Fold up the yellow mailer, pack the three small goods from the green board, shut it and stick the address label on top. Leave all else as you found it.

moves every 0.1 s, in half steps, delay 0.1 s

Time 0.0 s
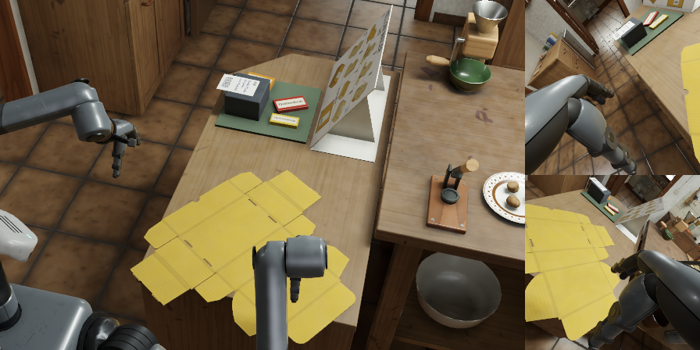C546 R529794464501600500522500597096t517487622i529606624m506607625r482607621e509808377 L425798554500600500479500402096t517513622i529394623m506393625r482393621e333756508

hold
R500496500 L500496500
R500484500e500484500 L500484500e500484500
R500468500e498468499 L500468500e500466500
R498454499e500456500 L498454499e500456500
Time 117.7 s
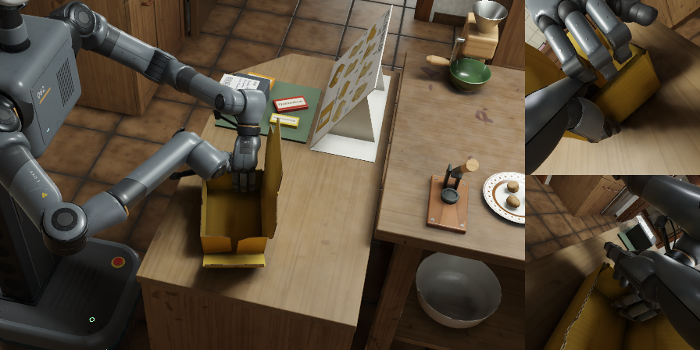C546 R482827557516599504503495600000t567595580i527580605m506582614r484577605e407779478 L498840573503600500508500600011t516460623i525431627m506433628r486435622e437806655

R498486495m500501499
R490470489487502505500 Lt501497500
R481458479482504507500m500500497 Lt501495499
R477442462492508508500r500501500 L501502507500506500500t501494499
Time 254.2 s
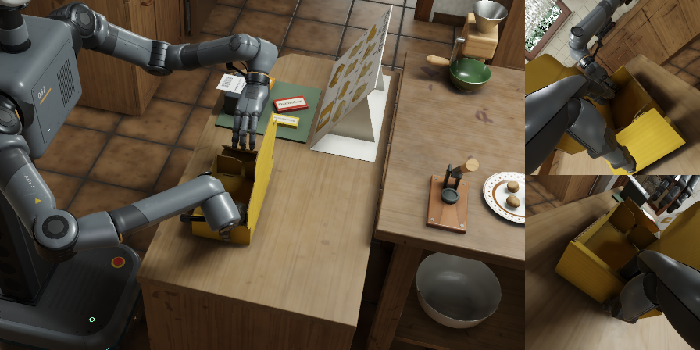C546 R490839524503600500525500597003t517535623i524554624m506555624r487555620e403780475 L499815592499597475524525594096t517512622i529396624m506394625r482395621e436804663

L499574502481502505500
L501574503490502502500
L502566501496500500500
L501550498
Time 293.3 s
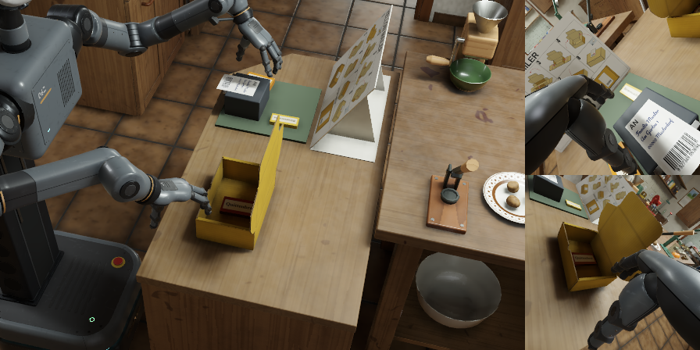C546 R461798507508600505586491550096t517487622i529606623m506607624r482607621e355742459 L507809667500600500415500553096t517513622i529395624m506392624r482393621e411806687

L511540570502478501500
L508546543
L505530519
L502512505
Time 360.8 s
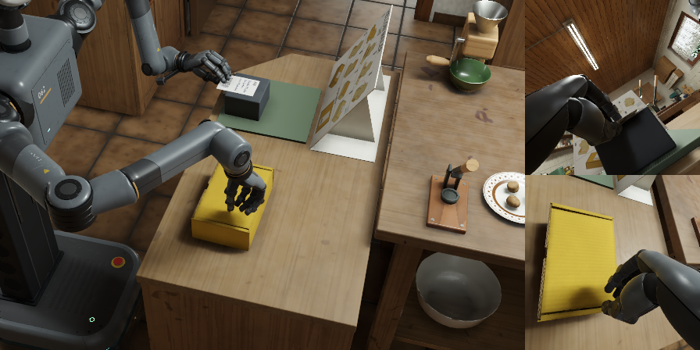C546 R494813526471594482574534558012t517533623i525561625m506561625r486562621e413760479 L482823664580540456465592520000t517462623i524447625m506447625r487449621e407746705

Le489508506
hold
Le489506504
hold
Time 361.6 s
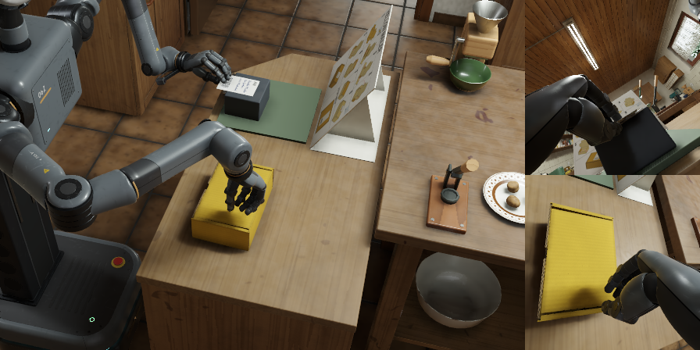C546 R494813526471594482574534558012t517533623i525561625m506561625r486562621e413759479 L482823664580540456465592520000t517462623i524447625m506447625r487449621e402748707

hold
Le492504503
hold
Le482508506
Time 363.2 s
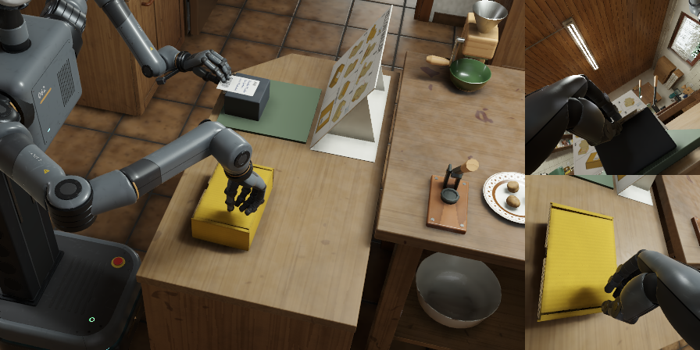C546 R494813526471594482574534558012t517533623i525561625m506561625r486562621e413760478 L482824663580540455465592520000t517462623i524447625m506447625r487449621e380763711

R500500500 L499494506e457536493
L498486506e474514495
L497476503e483492499
L494464504
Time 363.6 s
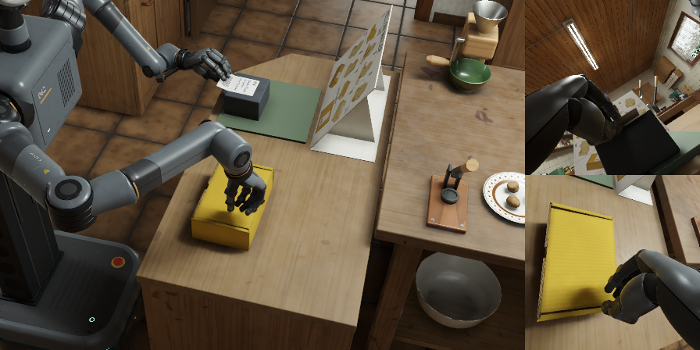C546 R494813525471594482574534558012t517533623i525561625m506561625r486562621e413760478 L482822664580540455465591520000t517461623i524447624m506448625r487450621e370771710

L492452503
L493444501
L498424499e451492492
L501406494e433514484
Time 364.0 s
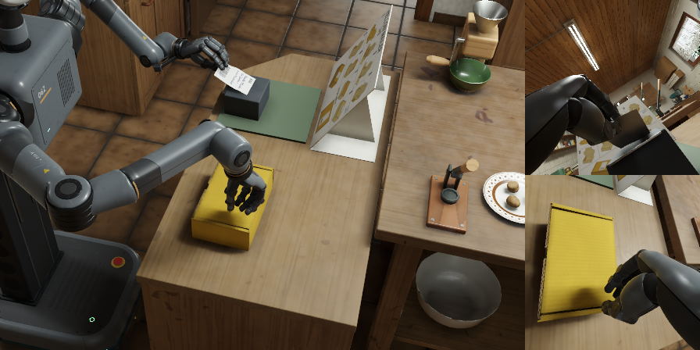C546 R494813526471594482574534558012t517533623i525561625m506561625r486562621e413760479 L481811664580541455464591520000t517460623i524448624m506448625r487450620e365765710

L500410470501500503500e434544476
L502426440501500507500e448578469
L505454417501498509500e470620454
L507482403502498510500e490650437
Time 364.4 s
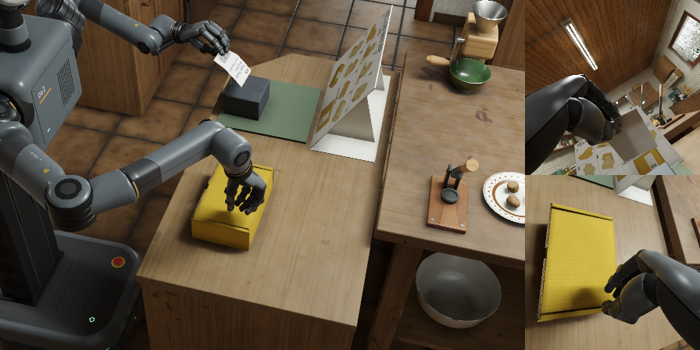C546 R494813526471594482574534558012t517533623i525561625m506561625r486562621e413760479 L481795658578544456461590520000t517460623i524448624m506448625r487450620e352774705

L507494403502500510500e510648426
L506496411501502509500e527614433
L507496412501502509500e538580451
L507496403501502509500e551562461
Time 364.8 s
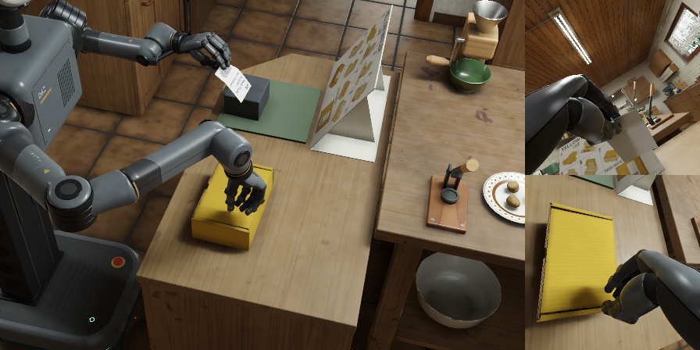C546 R494813526471594482574534558012t517533623i525561625m506561625r486562621e413760478 L483792638575550457455587521000t517460623i524448624m506448625r487450620e353804691

L508494395501500509500e563554466
L508496390500500511500e571550465
L509496393502502512500e576550454
L509498393502502512500e575550441
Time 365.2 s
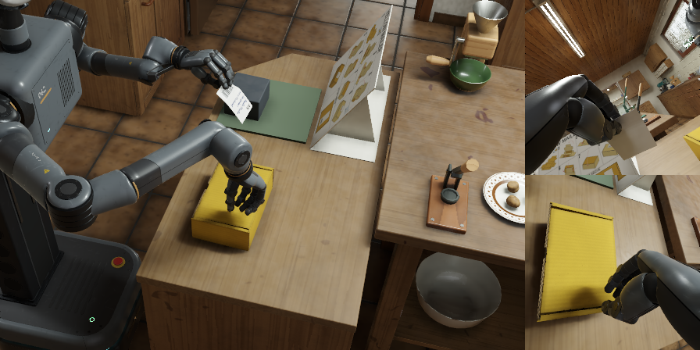C546 R494813526471594482574534558012t517533623i525561625m506561625r486562621e413760479 L485791612571556457447582521000t517460623i524448624m506448625r487450620e366817682

L507502392502502510500t502493498i500505499m500504498e573546431
L508508390502500510500e567540424
L507512392501500509500e559532419
L507516392499502506500e542526413
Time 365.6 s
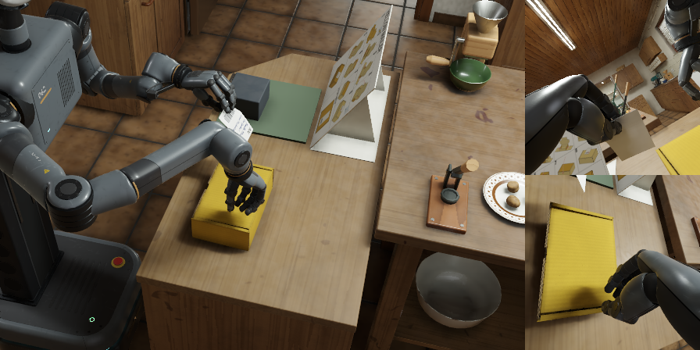C546 R494813526471594482574534558012t517533623i525561625m506561625r486562621e413760479 L487792589566562459441578523000t517461623i524448625m506448625r487450620e382827667

L506518394e529520412
L506516394e537510429
L507516398e555500458
L506514415e561492480
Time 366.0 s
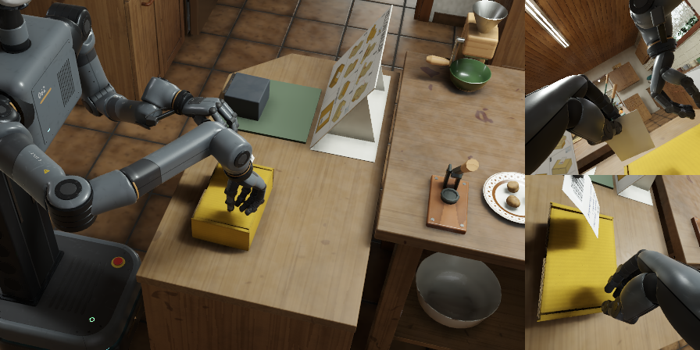C546 R494813525471594482574534558012t517533623i525561625m506561625r486562621e413760479 L488796565565563458440577523000t517461623i524448625m506448625r487450620e391832649

L505510439e551490492
L500504470e527492498
hold
hold
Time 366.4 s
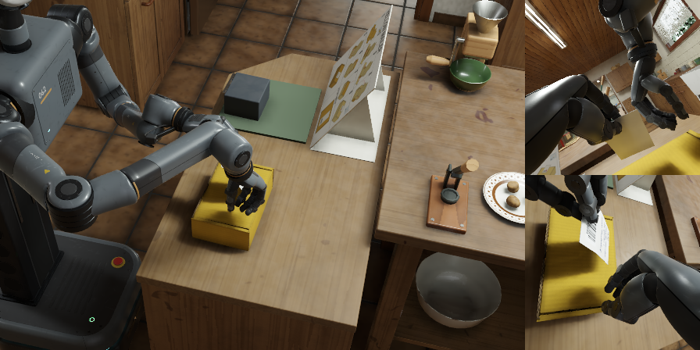C546 R494813525471594482574534558012t517533623i525561625m506561625r486562621e413760478 L489798554565563458440577523000t517461623i524448625m506448625r487450620e401830646

hold
hold
L515514485500492500500e511498485
L527526472500484500500e523496473
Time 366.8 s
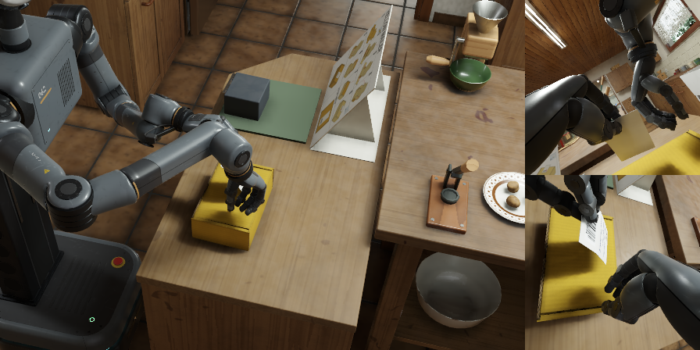C546 R494813526471594482574534558012t517533623i525561625m506561625r486562621e413760479 L489798555565563458440577522000t517461623i524448625m506448625r487450620e401830646

L520528478e519496486
L503528493e506498507
L487526505500500500500e488502517
L474526510e475506518
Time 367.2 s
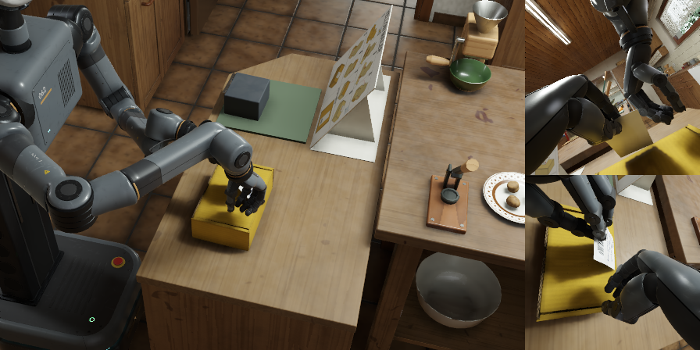C546 R494813525471594482574534558012t517533623i525561625m506561625r486562621e413760479 L493804551568563463439577519000t517461623i524448625m506448625r487450620e404829644

L472526510e471506516
R501500503 L478528506e473504512
R509502524504500495500 L485528504e476504509
R517506546509500489500 L487528505e481502509
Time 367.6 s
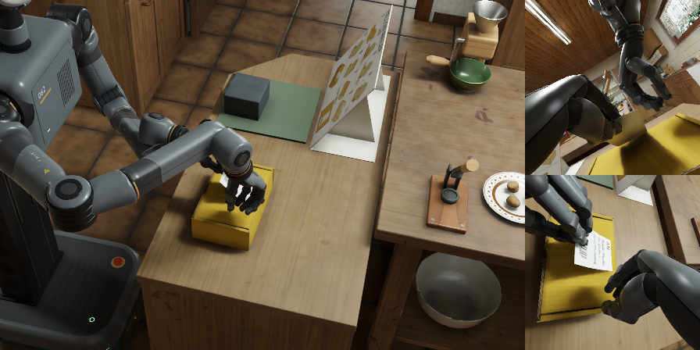C546 R495813526471594483574533558012t517533623i525561625m506561625r486562621e413760479 L487810553568563463439577519000t517461623i524448625m506448625r487450620e398831647

R519508558511500485500 L489524504
R517508557511500485500 L492520503
R513514556511500485500 L496514500
R506518553510500487500 L497510501
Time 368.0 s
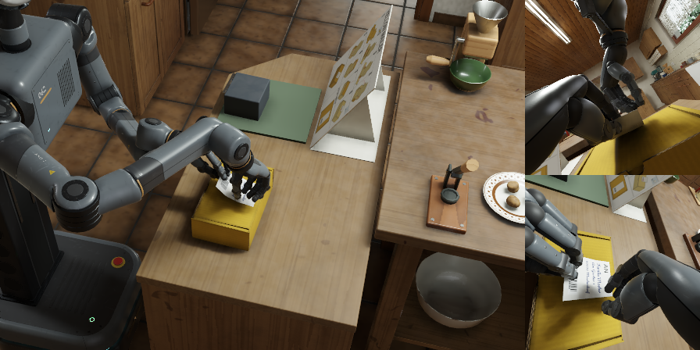C546 R499815539481598490577521560012t517533623i525561625m506561625r486562621e415763481 L485815554568563463439577518000t517461623i524448625m506448625r487450620e394831649

R484528541508500491500
R468534528e483510484
R473532512e488506488 L498500499
R487524505e492510494
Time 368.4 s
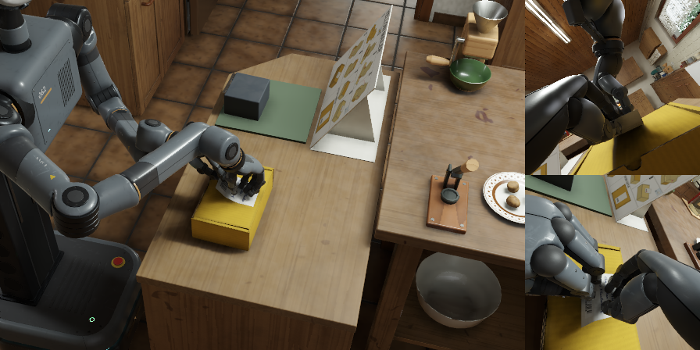C546 R495821547487599494578514561012t517533623i525561625m506561625r486562621e414766480 L485816554568563463439577519000t517461623i524448625m506448625r487450620e394831649

R496522500
R497524501 Lt500491497m500501499
R496522498
Ri500504502
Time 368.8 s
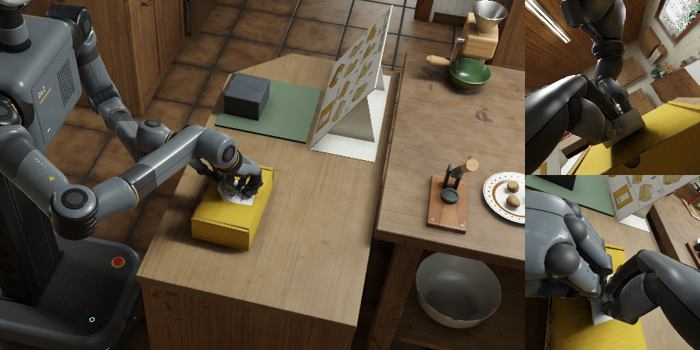C546 R495823548488599495578513561012t516531624i525558623m506561625r486562621e413768480 L485817554568563463438577519000t517463624i524448625m506450624r487450620e393831649

Rt501502500
Ri500505502
Ri501506502 Lt501492497i500504498m500499500
R493516497i501507502 Lt500497499i500501499m500499500
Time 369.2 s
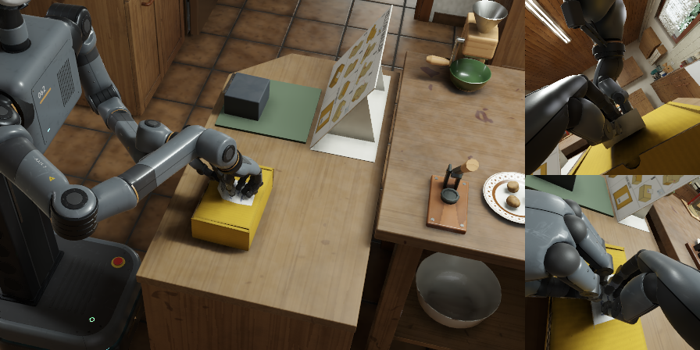C546 R495822548488599495578513561012t516531624i524558624m506561625r486562621e413768480 L485817554568563463439577519000t517463624i524448625m506450624r487450620e393831649

R490514498t501503500 Lt501500500i500499500r500499500
R492514499i501508502 Lt500501500i500498500m500499500r500498500
Rt500500499 Lt501500499i500497500m500498500r500497500
R496512498t500499500 Lt501500499i500497500m500497500r500497500
